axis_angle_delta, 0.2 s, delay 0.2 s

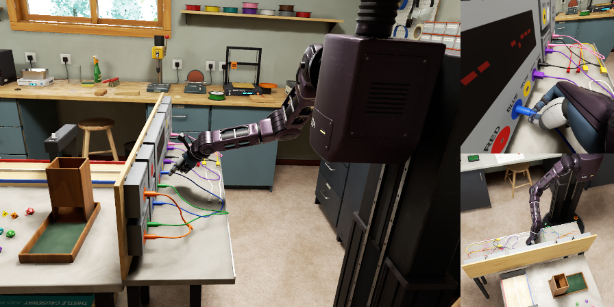R 461 -497 75, 67 20 -72, 1 -97 -25, 0, tips 12 33 104, 14 46 106, 6 37 55, -8 35 49, -18 34 44. Base. Camera 348 618 611, -8 -92 -38, -100 6 6

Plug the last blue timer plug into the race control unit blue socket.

position: -1.6 -0.5 2.5; rotation: -0.63 -0.32 0.70 2.9; gripper: 1.4; thumb: 0.1 -1.2 0.0; index: -0.2 1.2 -0.1; middle: -0.1 0.0 0.8; ring: 0.0 -0.1 0.5; little: 0.0 -0.1 0.4
base: 0.0 0.0 0.0
